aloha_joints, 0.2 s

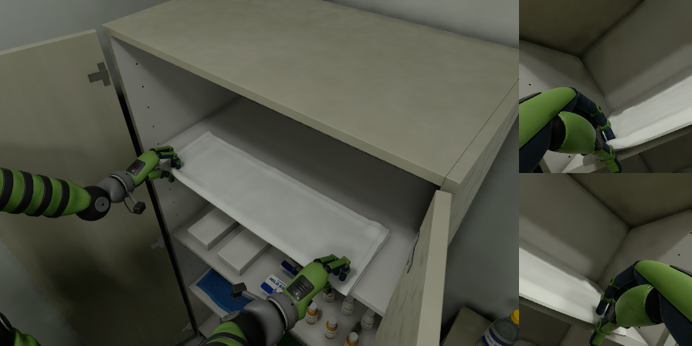R joints -76 3 -65 138 -145 48 141, 605 -253 1230, 67 -14 -73, 71 -15 68, 25, tips 15 21 147, 23 62 144, 6 62 144. L joints -95 17 -92 138 24 -40 -20, 606 264 1232, 67 15 -73, -71 -15 -68, 24, tips 15 -21 147, 23 -60 144, 7 -60 144. Torso joints 535. Camera 209 -428 1924, 54 50 -68, 66 -75 -3
[-1.650, 0.293, -1.600, 2.405, 0.422, -0.692, -0.350, 0.20, 0.015, -0.021, 0.147, 0.023, -0.060, 0.144, 0.007, -0.060, 0.144, -1.325, 0.060, -1.135, 2.409, -2.534, 0.838, 2.463, 0.22, 0.015, 0.021, 0.147, 0.023, 0.062, 0.144, 0.006, 0.062, 0.144, 0.535]

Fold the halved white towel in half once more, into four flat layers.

[-1.632, 0.284, -1.585, 2.417, 0.398, -0.733, -0.329, 0.09, 0.015, -0.032, 0.148, 0.022, -0.052, 0.142, 0.006, -0.056, 0.143, -1.314, 0.066, -1.135, 2.417, -2.575, 0.862, 2.503, 0.14, 0.015, 0.026, 0.147, 0.023, 0.057, 0.144, 0.006, 0.057, 0.144, 0.535]
